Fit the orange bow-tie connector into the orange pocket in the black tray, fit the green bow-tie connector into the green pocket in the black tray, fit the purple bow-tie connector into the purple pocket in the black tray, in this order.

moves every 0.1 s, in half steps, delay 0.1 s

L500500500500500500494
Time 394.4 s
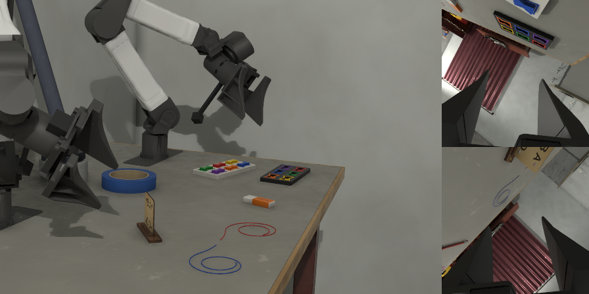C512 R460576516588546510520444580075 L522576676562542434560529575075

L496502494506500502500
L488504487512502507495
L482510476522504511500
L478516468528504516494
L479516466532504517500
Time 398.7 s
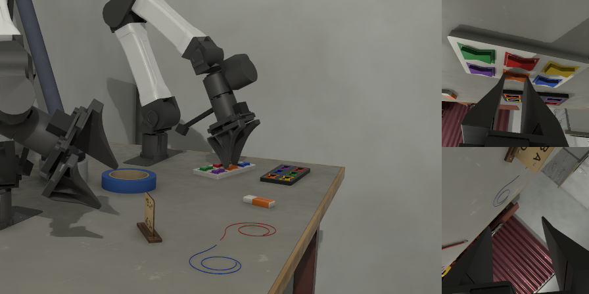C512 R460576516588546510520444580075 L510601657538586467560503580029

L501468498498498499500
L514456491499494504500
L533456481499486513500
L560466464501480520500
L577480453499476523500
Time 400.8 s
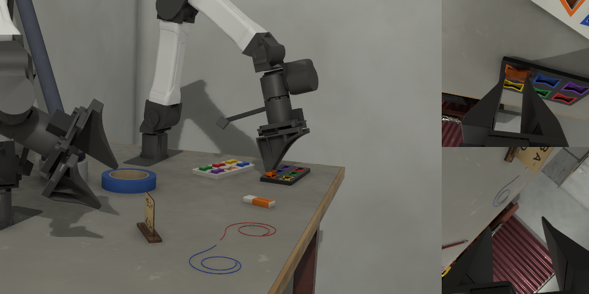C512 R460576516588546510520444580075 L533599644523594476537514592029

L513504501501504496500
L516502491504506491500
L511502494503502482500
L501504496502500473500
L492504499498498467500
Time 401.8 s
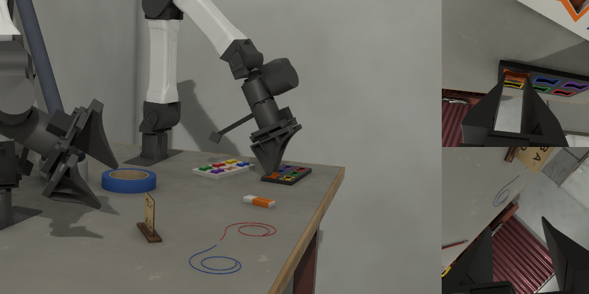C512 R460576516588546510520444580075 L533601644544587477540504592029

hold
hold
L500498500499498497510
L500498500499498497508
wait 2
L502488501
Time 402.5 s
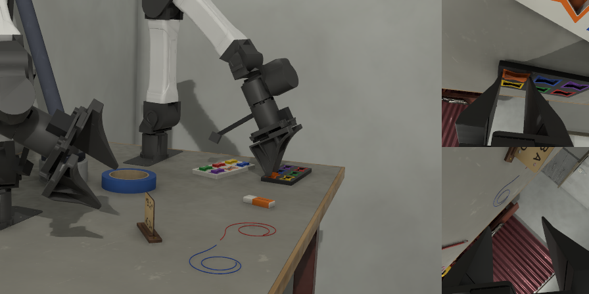C512 R460576516588546510520444580075 L533601644544587477540504592037

L504470500
L494456500500502500505
L478446500499508502500
L450452506500514504500
L413468513504520510500
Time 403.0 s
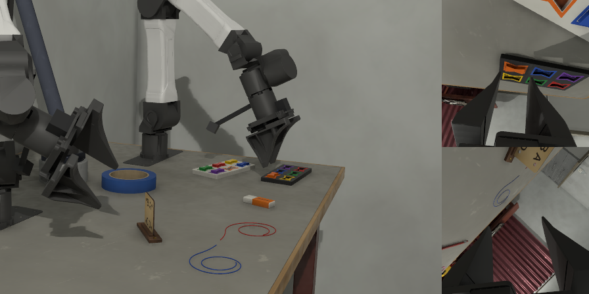C512 R460576516588546510520444580075 L530595645542588477542504591042

L391486519506522513500
L380504525509520516500
L388514527509518514500
L399518522507518514500
L421522520504514510500
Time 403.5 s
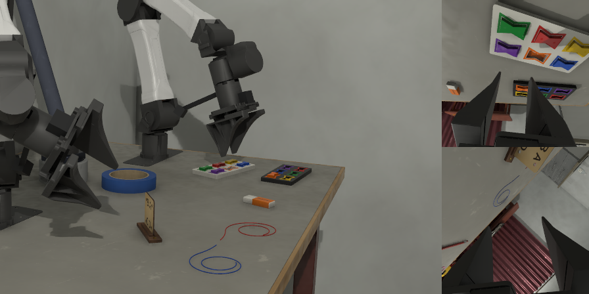C512 R460576516588546510520444580075 L506593649529593476555504583042

L445524513502510505500
L467524508502506501500
L481522503
L493516501
hold
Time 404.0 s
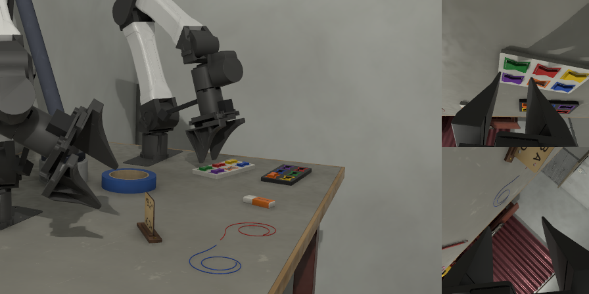C512 R460576516588546510520444580075 L496598652525594476561504579042

hold
hold
L493512501501500503500
L490520504500502504500
L490524503
L494520500
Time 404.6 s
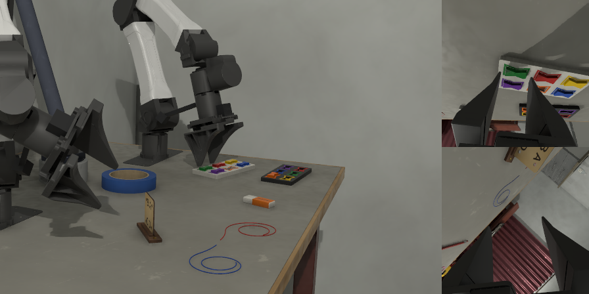C512 R460576516588546510520444580075 L495600652523594476561505579042

L498514499
L496510500501500503500
hold
hold
L496506500501500503460
L496506500501500503460
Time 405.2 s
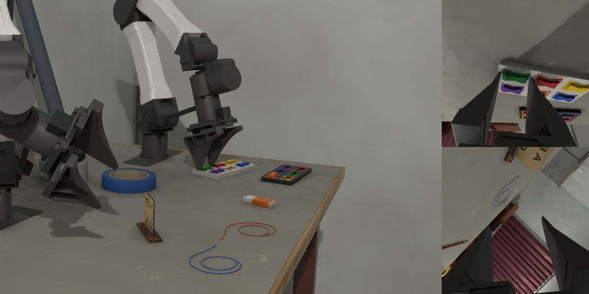C512 R460576516588546510520444580075 L495601652523594476561505579042

L496506499501500503460
hold
L496496499499500502500
L496476499498500499500
L509460499497498501500
L533454498498494506500
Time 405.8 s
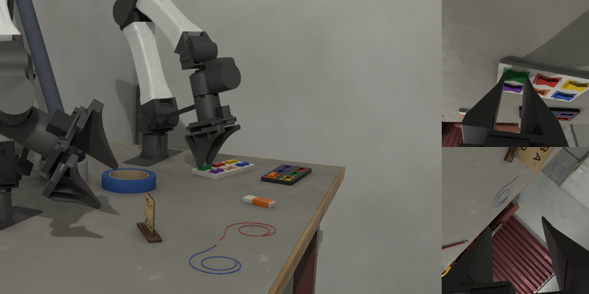C512 R460576516588546510520444580075 L495600653523595477561504579029

L561458498501490509500
L587468502501486513500
L603478502500486515500
L611488501500486515500
L610496501500486515500
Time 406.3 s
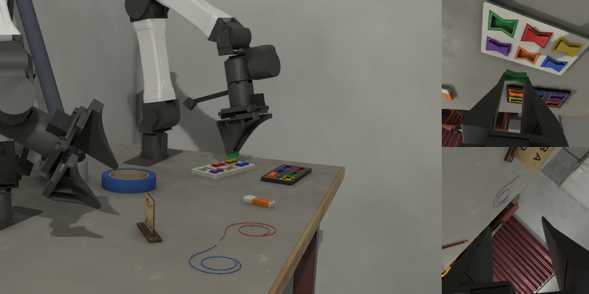C512 R460576516588546510520444580075 L514592653517596479553509585029

L613504502502484518500
L605510501502486518500
L594516501500488515500
L575520502501490513500
L558524501500494511500
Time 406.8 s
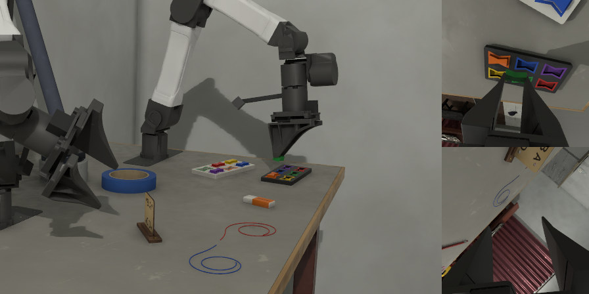C512 R460576516588546510520444580075 L539594652509598481541513590029

L534526501499496508500
L519528501
L506522500
L507514499
hold
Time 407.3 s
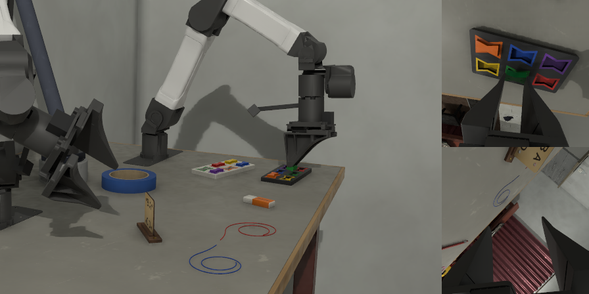C512 R460576516588546510520444580075 L545598652506598482538514591029

hold
L503514499502502501500
L503520499503502499500
L505522504503500499500
L503520508
L503510508499502502500
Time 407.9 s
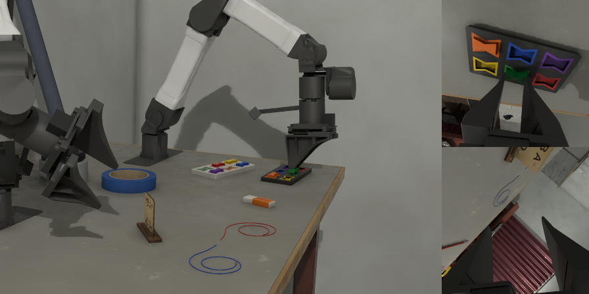C512 R460576516588546510520444580075 L546600652508598483538513591029

L506504511499504502500
L514504503503506499500
L519504495506506491500
L513504494506504481500
L503502499502502473500
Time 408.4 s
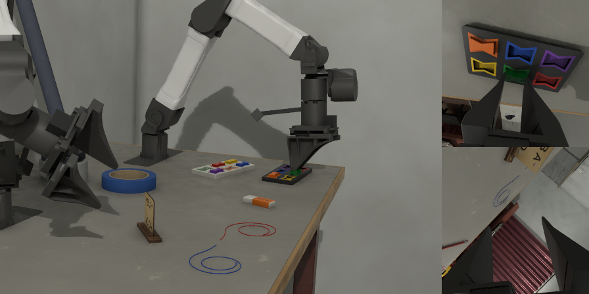C512 R460576516588546510520444580075 L547601653508598483541512590029

L490500498500498468500
L490500498497494469500
L492500499
hold
hold
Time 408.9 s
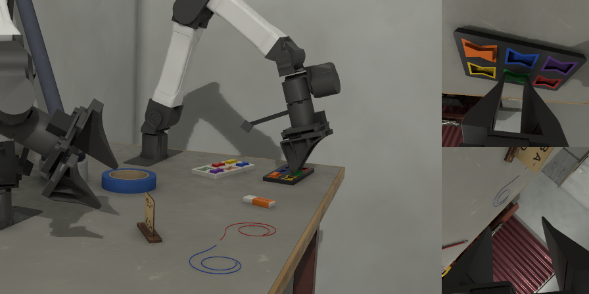C512 R460576516588546510520444580075 L547601652529594483542503591029

L496498500501500498510
L496498500501500498508
L497496501
L500480500
L501464498499500497505
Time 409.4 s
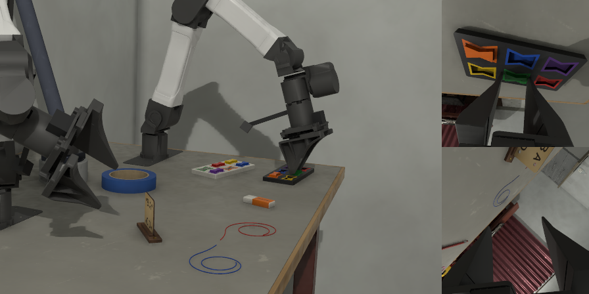C512 R460576516588546510520444580075 L547601652529594483542503591037

L484454496497504497500
L462454492496508494500
L438458488494512489500
L415470486494514487500
L402484487494514489500
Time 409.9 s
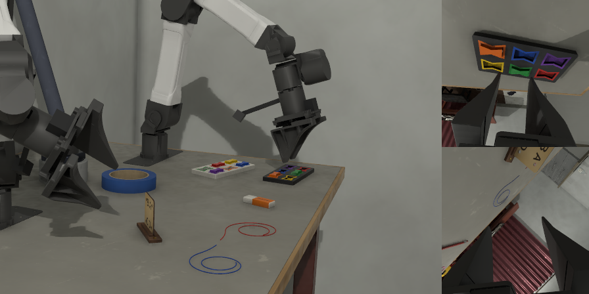C512 R460576516588546510520444580075 L541594651531593480545504589042

L399494490494514489500
L395502493494514489500
L400506492494512489500
L409514492496512490500
L423520493496510490500
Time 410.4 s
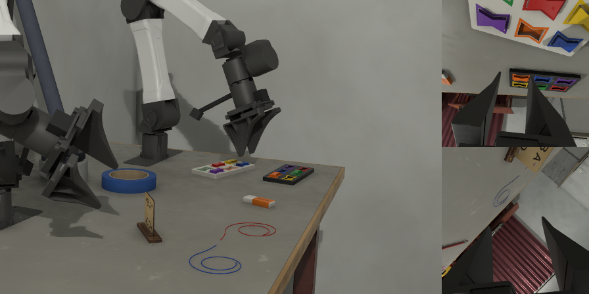C512 R460576516588546510520444580075 L516592649536589471556504582042

L442524494497506492500
L458524496498504495500
L477524497499502497500
L487522499500500500500
L496514500
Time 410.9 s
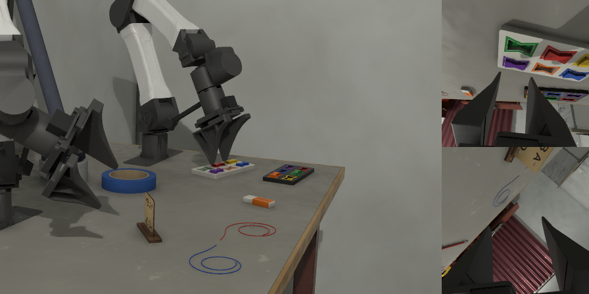C512 R460576516588546510520444580075 L502597647537587467562504579042

hold
hold
L500506500
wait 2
L497512501502502501500
L495518502501504503500
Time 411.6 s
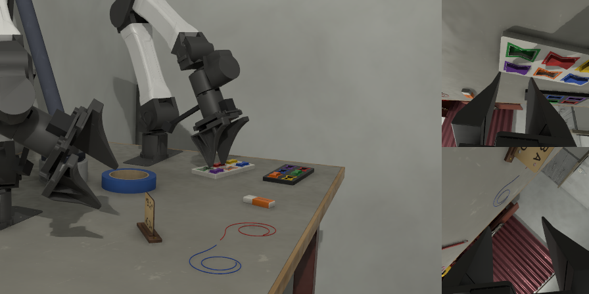C512 R460576516588546510520444580075 L502598647537587467562504579042

L495520502501504503500
L496518500
L498514499
hold
hold
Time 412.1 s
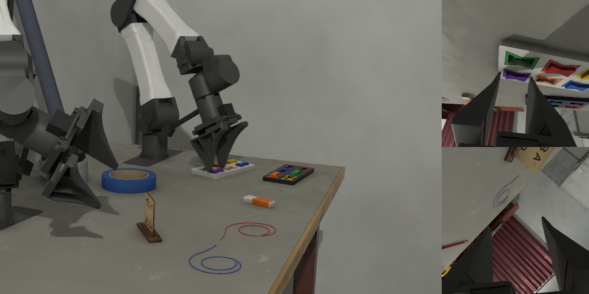C512 R460576516588546510520444580075 L501601647536587466563504578042

hold
L498506499499502502460
L498506499499502502460
L498506499500502500471
hold
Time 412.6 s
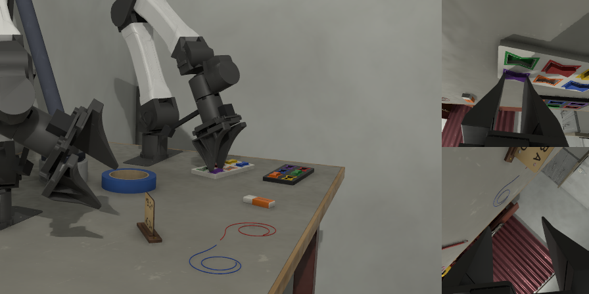C512 R460576516588546510520444580075 L501601647536587466563504578029

L500496500
L501476498498500499500
L512460503500498500500
L532454511503494503500
L556460522507490505500
L577472535510486506500
L588480544512486507500
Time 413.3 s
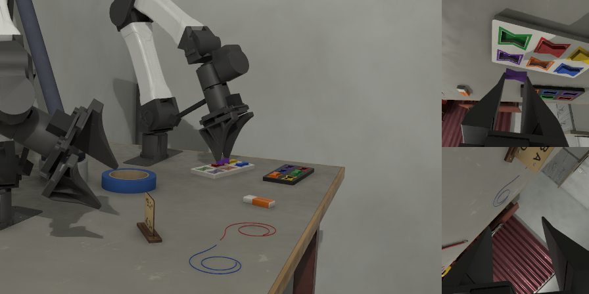C512 R460576516588546510520444580075 L507594650535589470560503580029

L592488545513486510500
L595494549513486510500
L596500551514484508500
L592508550514484508500
L584514542513486510500
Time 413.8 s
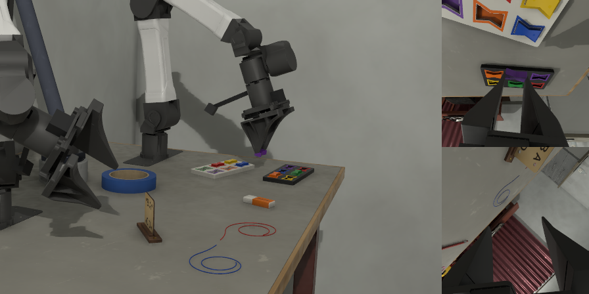C512 R460576516588546510520444580075 L530592661534593485549497587029

L571518537510490506500
L557520529507492503500
L537522521
L517524511501498503500
L506520507501500503500
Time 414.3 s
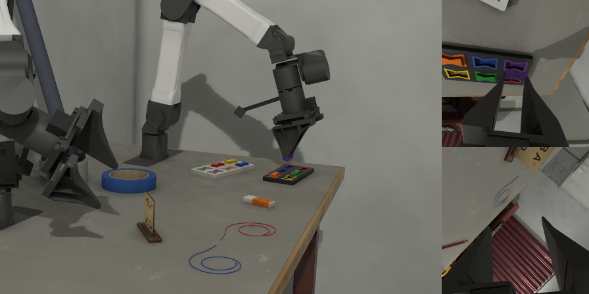C512 R460576516588546510520444580075 L545596668531595493542493591029

L503514503
hold
hold
hold
L497516503502502501500
L496522500
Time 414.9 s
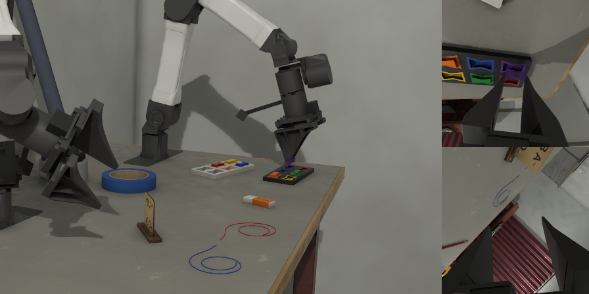C512 R460576516588546510520444580075 L546598668531595494541493591029

L496522500504502501500
L496518499
L496512494502500501500
L495510491
L507504492496496500500
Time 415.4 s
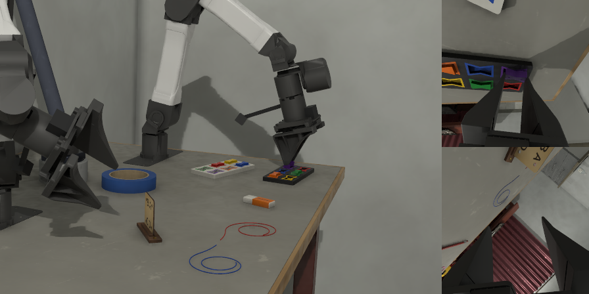C512 R460576516588546510520444580075 L545600667531595494542492590029

L519502495491496496500
L517500496485498490500
L506502500480500481500
L495502507477500476500
L493500508479502477500
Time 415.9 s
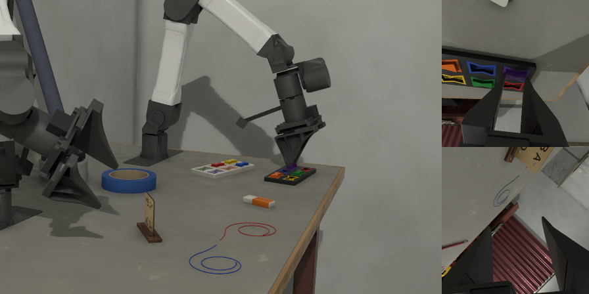C512 R460576516588546510520444580075 L546601667536592486541498591029

L495500507487502484500
L497498503496502494500
hold
hold
hold
L499498502500502500510
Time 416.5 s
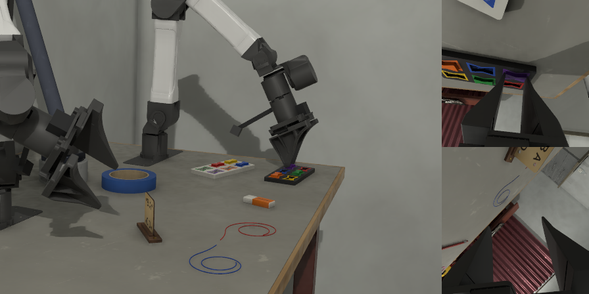C512 R460576516588546510520444580075 L546601667545587478541502591029

L497498501500502500508
hold
L497498501500500500500
L499488502
L504472501499500497500
L504452501499500497518
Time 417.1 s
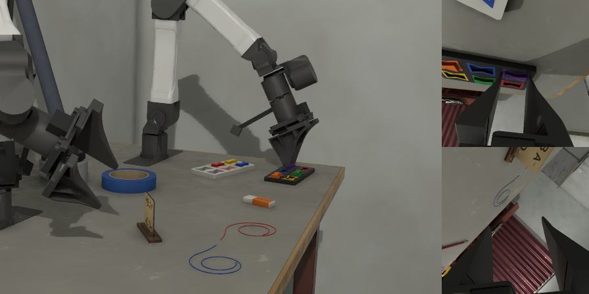C512 R460576516588546510520444580075 L546601667545587478542502591037

L501434503
L491422507498500495530
L476414512
L466418515
L467432513499500497500
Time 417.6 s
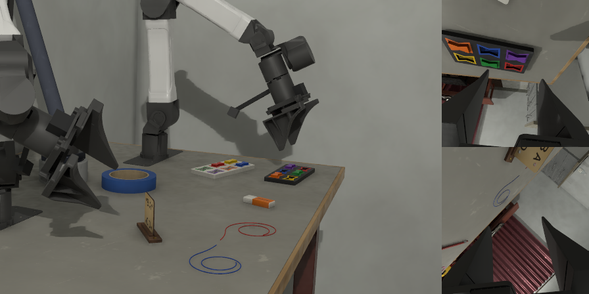C512 R460576516588546510520444580075 L543588669545586478541502591075

L475454509
L487474506
hold
hold
hold
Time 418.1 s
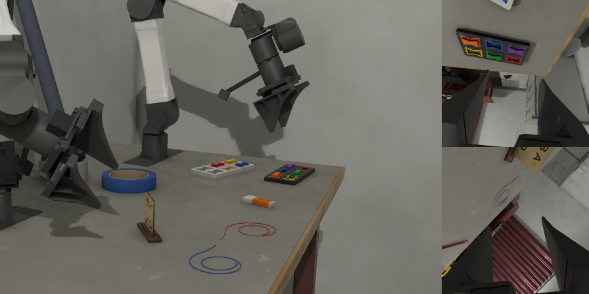C512 R460576516588546510520444580075 L538580671545587478541502591075

hold
hold
hold
hold
hold
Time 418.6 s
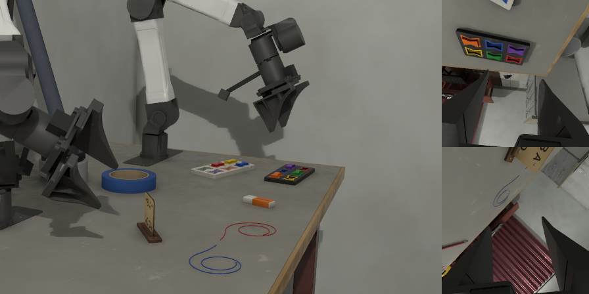C512 R460576516588546510520444580075 L538580671545587478541502591075

hold
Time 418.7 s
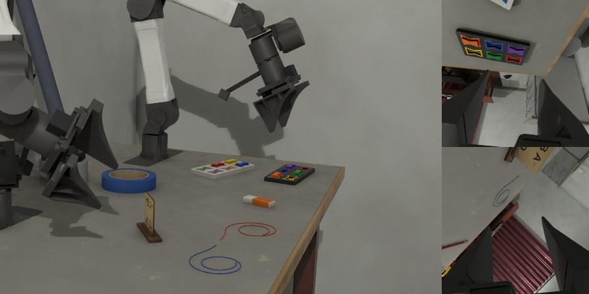C512 R460576516588546510520444580075 L538580671545587478541502591075

hold
hold
hold
L502488501
done
